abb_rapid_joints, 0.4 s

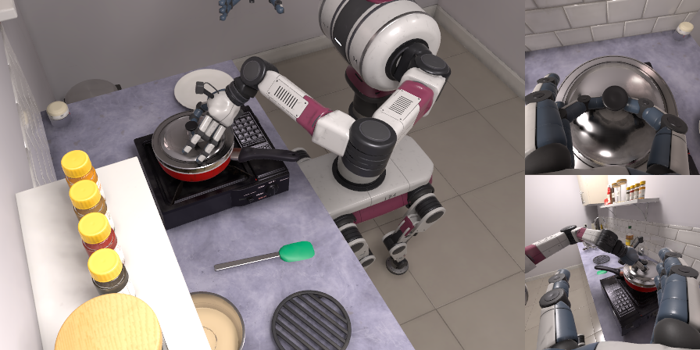R joints 169 71 35 142 17 -7 8, 407 -88 377, 40 91 -7, 92 -40 0, 126, tips 0 -75 145, 23 74 147, 0 74 147, -23 74 147. L joints 106 38 88 111 54 70 -25, 654 102 201, 75 -14 -65, -24 -97 -7, 19, tips 0 22 129, 23 -81 144, 0 -15 130, -23 -82 143. Torso joints 211. Camera 867 1054 1176, -25 -59 -77, -92 40 0
T_ROB_R: MoveAbsJ [169.4,71.4,35.4,142.2,17.3,-6.8,7.6], vmax, fine, tool0;
T_ROB_R: g_MoveTo 126.1;
T_ROB_R: Set_thumb [0.0,-75.3,145.1];
T_ROB_R: Set_index [23.0,73.6,146.7];
T_ROB_R: Set_middle [0.0,73.6,146.7];
T_ROB_R: Set_ring [-23.0,73.6,146.7];
T_ROB_L: MoveAbsJ [106.3,38.0,88.1,110.9,54.2,70.3,-25.1], vmax, fine, tool0;
T_ROB_L: g_MoveTo 18.5;
T_ROB_L: Set_thumb [0.0,21.6,129.4];
T_ROB_L: Set_index [23.0,-81.2,143.8];
T_ROB_L: Set_middle [0.0,-14.6,130.4];
T_ROB_L: Set_ring [-23.0,-81.9,143.4];
Set_torso [211.0];

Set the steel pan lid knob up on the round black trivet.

T_ROB_R: MoveAbsJ [170.0,71.3,35.1,142.2,17.4,-6.9,7.9], vmax, fine, tool0;
T_ROB_L: MoveAbsJ [111.8,45.2,90.8,113.1,61.1,74.3,-29.1], vmax, fine, tool0;
T_ROB_L: g_MoveTo 3.5;
T_ROB_L: Set_thumb [0.0,1.6,116.4];
T_ROB_L: Set_index [23.0,-78.7,145.1];
T_ROB_L: Set_middle [0.0,14.5,108.0];
T_ROB_L: Set_ring [-23.0,-78.4,145.0];
Set_torso [209.9];
